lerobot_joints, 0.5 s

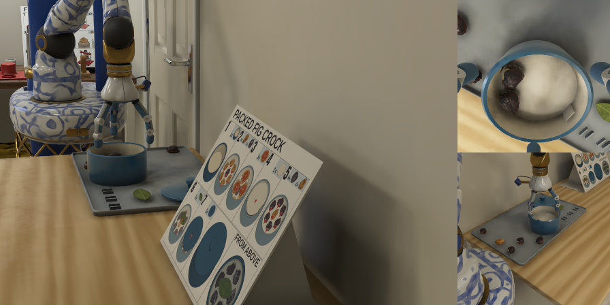R joints -36 38 -31 97 24 52 -10, 532 116 906, 0 0 -100, 100 10 0, 127, tips 0 -71 147, 62 36 147, -62 36 147. Torso joints 527. Base. Camera 2337 -142 1341, -93 27 -25, 28 96 1
{"j1.pos": -36.1, "j2.pos": 38.0, "j3.pos": -30.7, "j4.pos": 97.2, "j5.pos": 23.6, "j6.pos": 51.6, "j7.pos": -9.6, "grip.pos": 89, "thumb_x.pos": 0.0, "thumb_y.pos": -70.7, "thumb_z.pos": 146.8, "index_x.pos": 62.0, "index_y.pos": 36.1, "index_z.pos": 147.3, "middle_x.pos": -62.0, "middle_y.pos": 35.7, "middle_z.pos": 147.1, "t1.pos": 526.6, "forward.pos": 0.0, "left.pos": 0.0, "turn_left.pos": 0.0}

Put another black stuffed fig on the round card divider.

{"j1.pos": -51.4, "j2.pos": 35.1, "j3.pos": -38.4, "j4.pos": 106.2, "j5.pos": 28.3, "j6.pos": 49.1, "j7.pos": 25.7, "grip.pos": 66, "thumb_x.pos": 0.0, "thumb_y.pos": -58.9, "thumb_z.pos": 146.8, "index_x.pos": 44.3, "index_y.pos": 25.7, "index_z.pos": 147.0, "middle_x.pos": -43.5, "middle_y.pos": 25.1, "middle_z.pos": 146.9, "t1.pos": 526.5, "forward.pos": -0.1, "left.pos": -0.1, "turn_left.pos": 0.0}
